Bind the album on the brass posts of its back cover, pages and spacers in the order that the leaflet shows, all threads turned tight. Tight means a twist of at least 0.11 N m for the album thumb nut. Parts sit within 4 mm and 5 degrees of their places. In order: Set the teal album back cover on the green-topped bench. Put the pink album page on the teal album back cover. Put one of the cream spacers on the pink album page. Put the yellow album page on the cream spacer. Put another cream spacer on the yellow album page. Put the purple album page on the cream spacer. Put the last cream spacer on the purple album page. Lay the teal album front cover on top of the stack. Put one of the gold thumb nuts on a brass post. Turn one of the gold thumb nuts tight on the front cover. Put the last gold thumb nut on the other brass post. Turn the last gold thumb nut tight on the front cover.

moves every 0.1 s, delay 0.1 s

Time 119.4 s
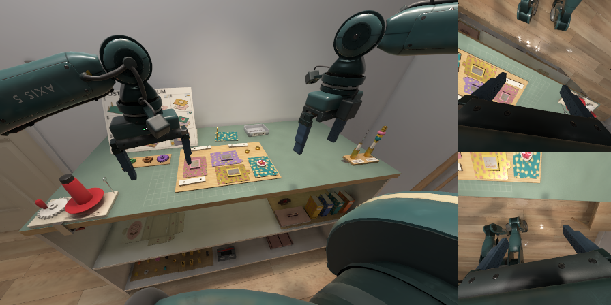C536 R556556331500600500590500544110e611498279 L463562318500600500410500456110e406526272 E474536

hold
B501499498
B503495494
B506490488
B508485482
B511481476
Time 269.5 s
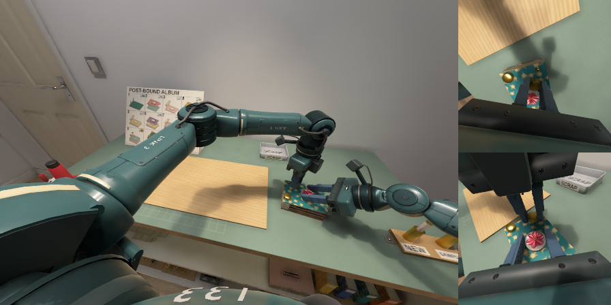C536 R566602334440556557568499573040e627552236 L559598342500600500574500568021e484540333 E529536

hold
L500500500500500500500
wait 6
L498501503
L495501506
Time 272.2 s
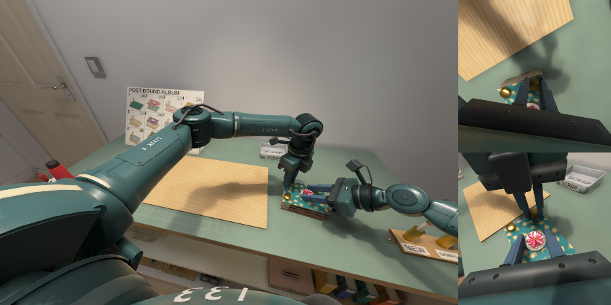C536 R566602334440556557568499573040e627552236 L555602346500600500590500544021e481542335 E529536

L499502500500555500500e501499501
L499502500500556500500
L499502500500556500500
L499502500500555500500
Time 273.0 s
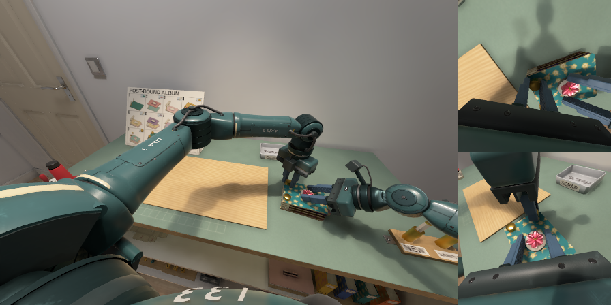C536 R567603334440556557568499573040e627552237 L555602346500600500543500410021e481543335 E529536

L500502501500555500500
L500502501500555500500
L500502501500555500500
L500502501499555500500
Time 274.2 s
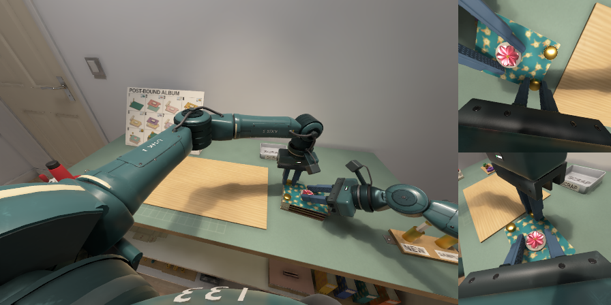C536 R567603334440556557568500573040e627552236 L555603346500600500403500526021e481544335 E529536

L500501499500555500500
L500501499500555500500
L500501499500551500500
L500501500499533500500
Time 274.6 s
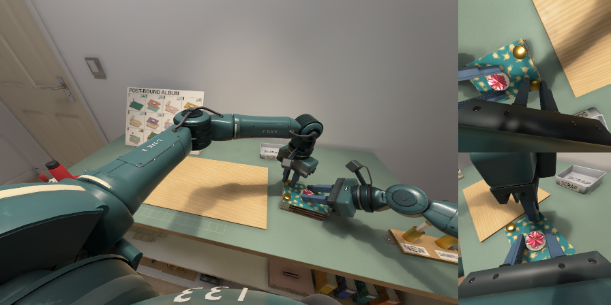C536 R566603334440556557568499573040e627552236 L555603346500600500458500591021e481544335 E529536

hold
L500501500500502500500
hold
hold
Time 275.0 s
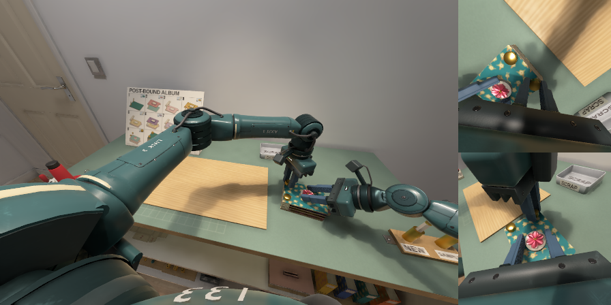C536 R566603334440556557568499573040e627552236 L555603346500600500469500595021e481544335 E529536

L500501500500500500510
L500501500500500500509
hold
hold
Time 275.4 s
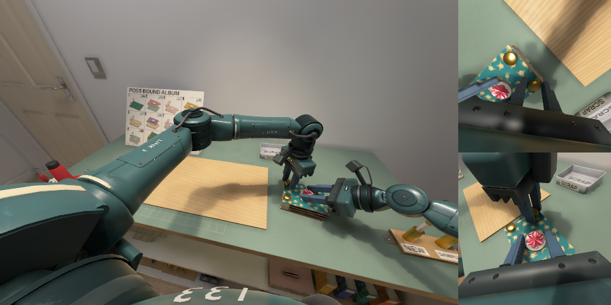C536 R566603334440556557568499573040e627552236 L555603346500600500469500595030e481544335 E529536

L500500500500496500500
L500500500500478500500
L500500500500459500500
L500500500500448500500
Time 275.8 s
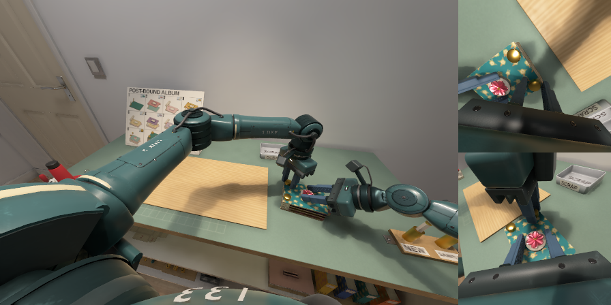C536 R566603334440556557568499573040e627552236 L555603346500600500442500582030e481544335 E529536

L500499500500446500500
L500499500500446500500
Re500501500 L500500500500447500500e501496500
L500500500500446500500
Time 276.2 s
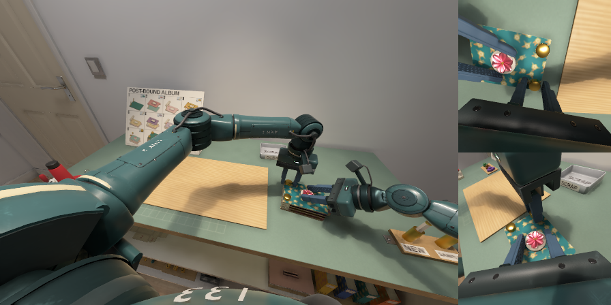C536 R566603334440556557568499573040e627552236 L555603346500600500402500518030e481544335 E529536

L500499500500447500500
L500499501500447500500
L500500501500446501500
L500500500500446501500
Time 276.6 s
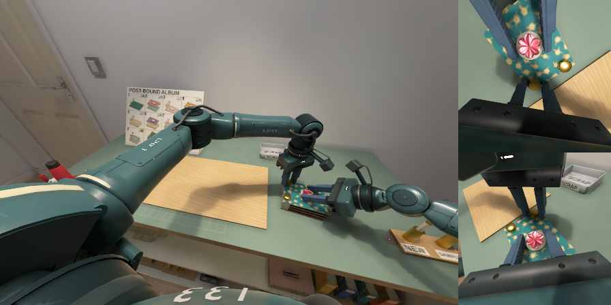C536 R566603334440556557568499573040e627552236 L555602346500600500417500444030e481543335 E529536

L500500499500446500500
L500500500501447500500
L500500500500447500500
L500500500500446500500
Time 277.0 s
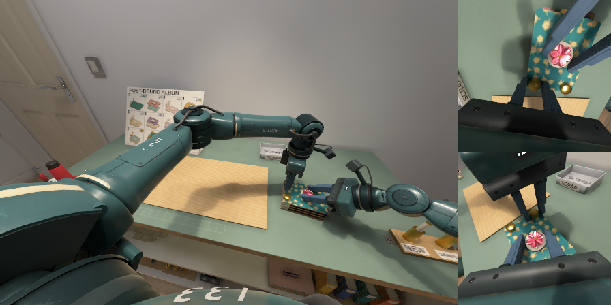C536 R566603334440556557568499573040e627552236 L555602346500600500480500402030e481543335 E529536

L500500500500446500500
L500500500500447500500
L500500500500447500500
L500499500500446501500
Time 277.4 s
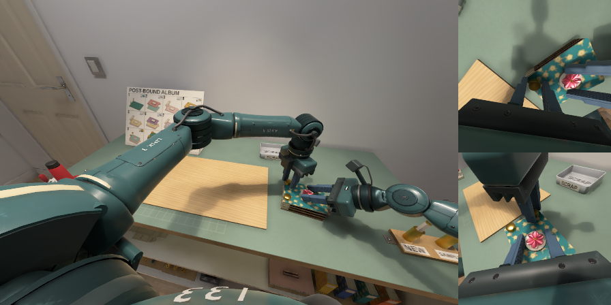C536 R566603334440556557568499573040e627552236 L555602346500600500555499416030e481543335 E529536

L500499500500446501500
L500500500501446500500
L500500500501447500500
Re500501500 L500500500500447500500e500495500
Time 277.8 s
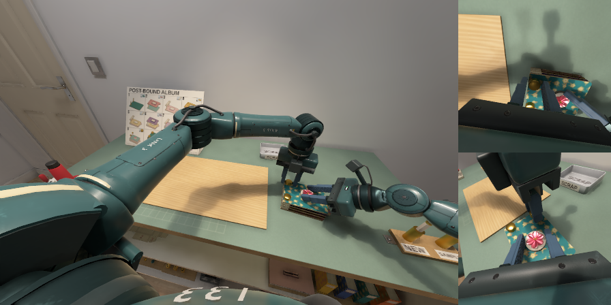C536 R566603334440556557568499573040e627552236 L555602346500600500598500479030e481543335 E529536

L500500500500446500500
L500500500500446500500
L500499500500447500500
L500499500500447501500
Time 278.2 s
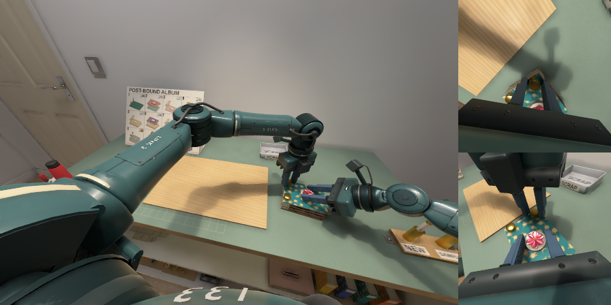C536 R566602334440556557568499573040e627552236 L555602346500600500585500553030e481541335 E529536

L500499500500446501500
L500500500500446500500
L500500500500450500500
L500500500500468500500
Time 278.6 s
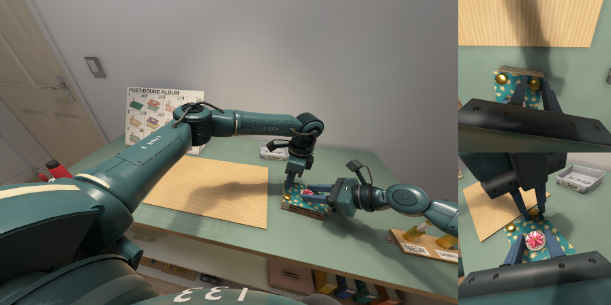C536 R566602334440556557568499573040e627552236 L555602346500600500525500597030e481541335 E529536

hold
L500500500500498500500
hold
hold
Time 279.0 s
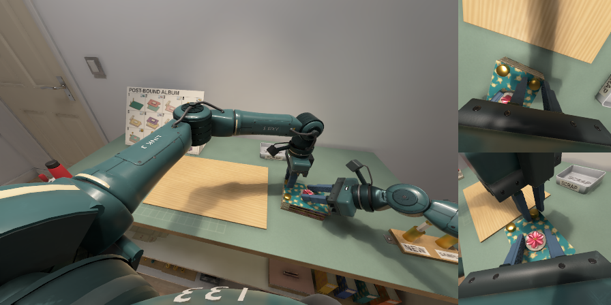C536 R566602334440556557568499573040e627552236 L555602346500600500513500599030e481541335 E529536

L500500500500501500470
hold
L500500500500500500500
hold
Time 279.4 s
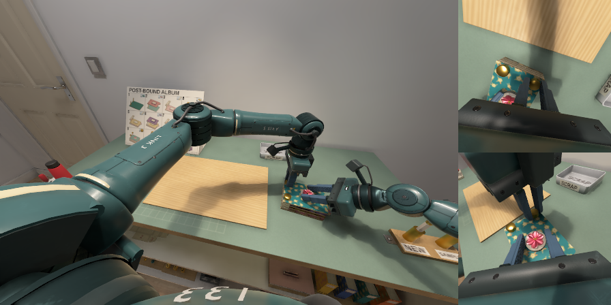C536 R566602334440556557568499573040e627552236 L555602346500600500514500599021e481541335 E529536

L500500500500503500500
L500500500500521500500
L500500500500542500500
L500500500500552500500
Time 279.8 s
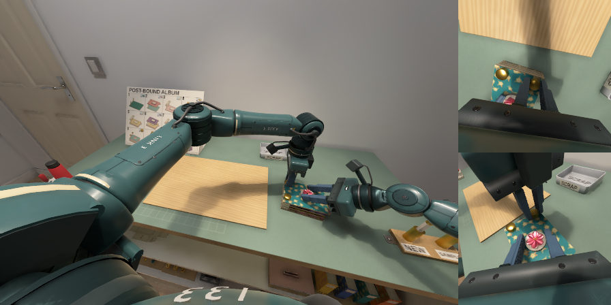C536 R566602334440556557568499573040e627552236 L555602346500600500533500594021e481541335 E529536

L500500500500554500500
L500500500500553500500
L500500500499553500500
L500500500499554500500
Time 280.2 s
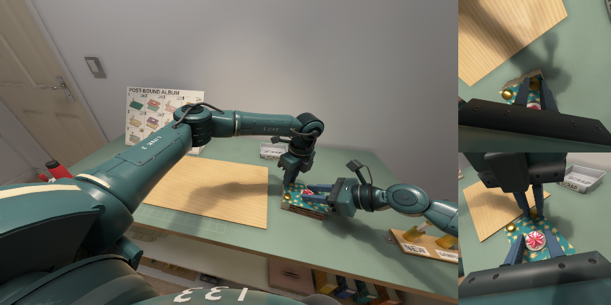C536 R566602334440556557568499573040e627552236 L555602346500600500594500535021e481542335 E529536

L500500500500554500500
L500500500500554500500
L500500500500554500500
L500500500499554500500
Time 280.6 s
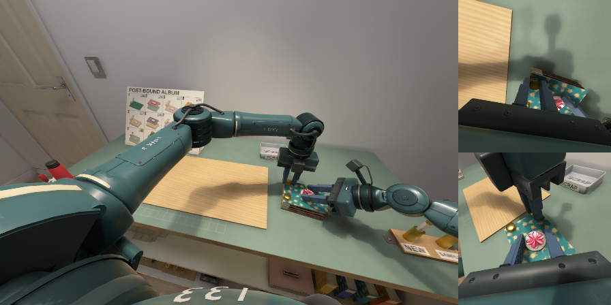C536 R566602334440556557568499573040e627552236 L555602346500600500591500459021e481542335 E529536

L500501500499554500500
L500500500500553500500
L500500500500553499500
L500500500499554500500
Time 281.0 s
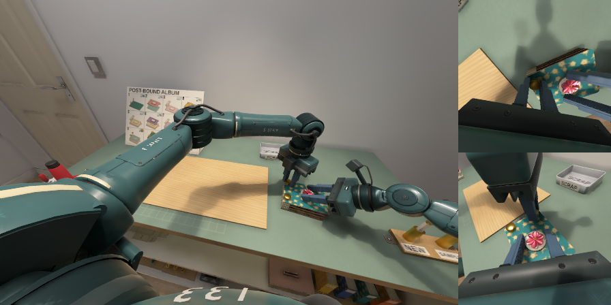C536 R566602334440556557568499573040e627552236 L555602346500600500537500407021e481543335 E529536

L500500500499554500500
L500501500499554500500
L500501500500554499500
L500501500499553500500
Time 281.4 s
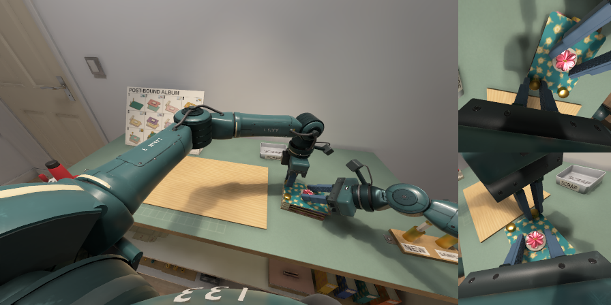C536 R566602334440556557568499573040e627552236 L555602346500600500460500408021e481543335 E529536

L500501500499553500500
L500501500499554500500
L500500500500554500500
L500500500500554500500
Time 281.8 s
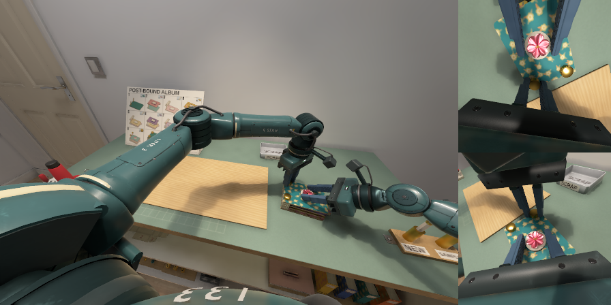C536 R566602334440556557568499573040e627552236 L555602346500600500408500462021e481543335 E529536

L500500500500554500500
L500500500499554500500
L500501500499554500500
L500501500500554500500
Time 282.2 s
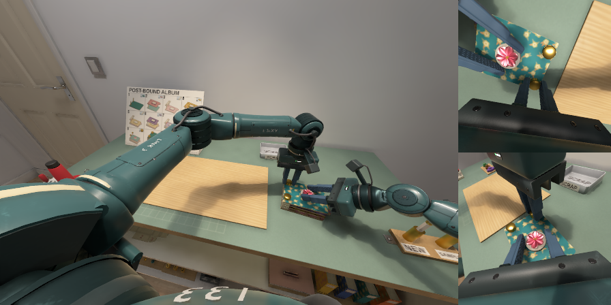C536 R566602334440556557568499573040e627552236 L555602346500600500408500538021e481544335 E529536

L500501500500553500500
L500500500500554500500
L500500500500550500500
L500500500500532500500
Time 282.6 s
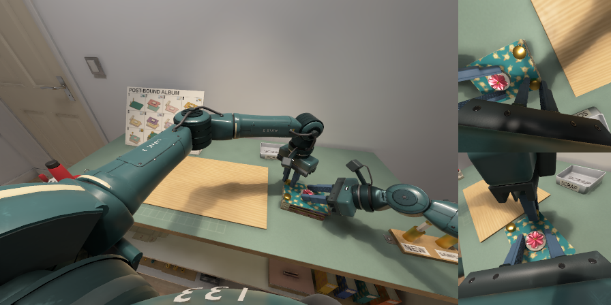C536 R566602334440556557568499573040e627552236 L555602346500600500459500591021e481544335 E529536

L500500500500513500500
hold
hold
L500500500500500500510
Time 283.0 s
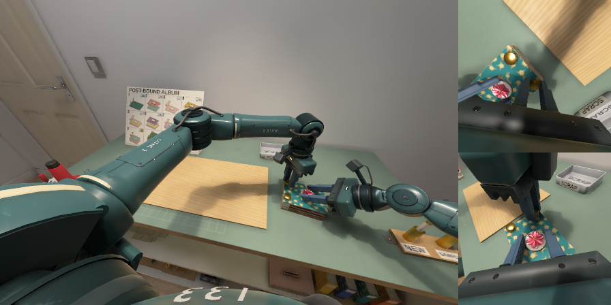C536 R566602334440556557568499573040e627552236 L555602346500600500470500595021e481544335 E529536

hold
hold
hold
L500500500500496500500
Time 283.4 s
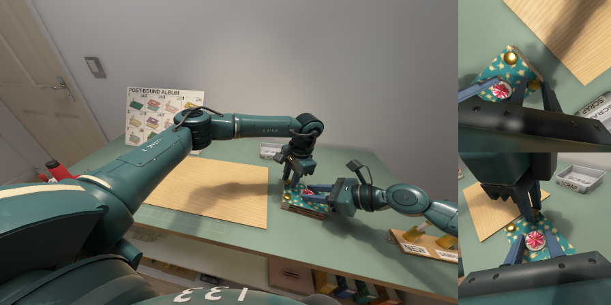C536 R566602334440556557568499573040e627552236 L555602346500600500470500595031e481544335 E529536

L500500500500478500500
L500500500500459500500
L500500500500449500500e500495501
L500500500500446500500
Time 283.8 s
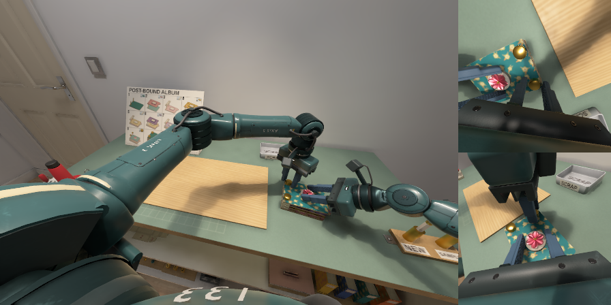C536 R566602334440556557568499573040e627552236 L555602346500600500428500570031e481543335 E529536

L500500500500446500500
L500501500500446500500
L500500500500446500500
L500500500500446501500
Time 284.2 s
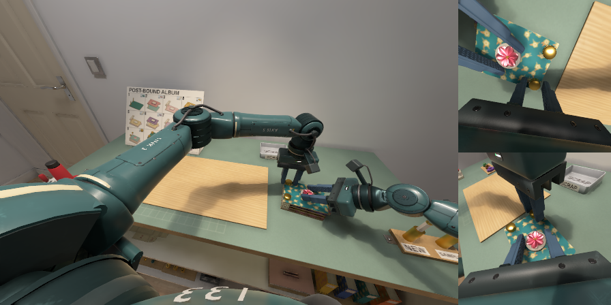C536 R566602334440556557568499573040e627552236 L555602346500600500400500499031e481543335 E529536

L500500500500446501500
L500500500500447500500
L500500500501447500500
L500500500501446500500
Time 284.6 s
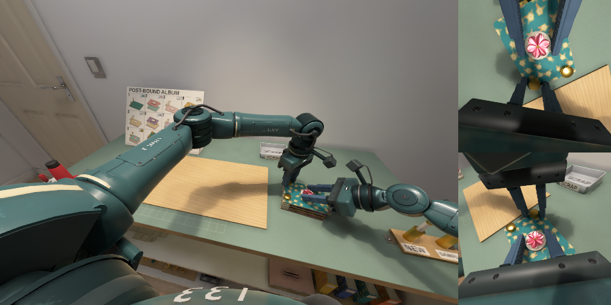C536 R566602334440556557568499573040e627552236 L555602346500600500429500429031e481543335 E529536

L500500500500446500500
L500500500500446500500
L500500500500446500500
L500500500500447500500
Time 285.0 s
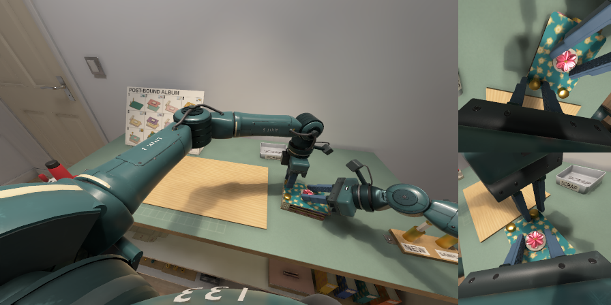C536 R566602334440556557568499573040e627552236 L555602346500600500500500400031e481542335 E529536

L500500500500447500500
L500500500500446500500
L500500500500446501500
L500500500500447501500
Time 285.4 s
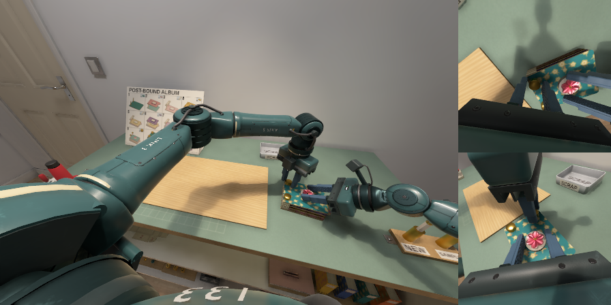C536 R566602334440556557568499573040e627552236 L555602346500600500570500428031e481542335 E529536

L500500500501446500500
L500500500501446500500
L500500500500446500500
L500500500500446500500
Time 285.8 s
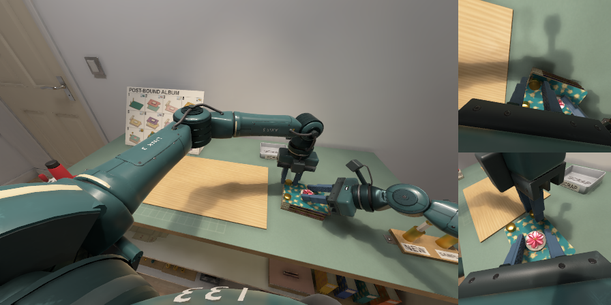C536 R566602334440556557568499573040e627552236 L555602346500600500600500498031e481542335 E529536

L500500500500447500500
L500500500500447501500
L500500500500446501500
L500500500500446500500e501496500
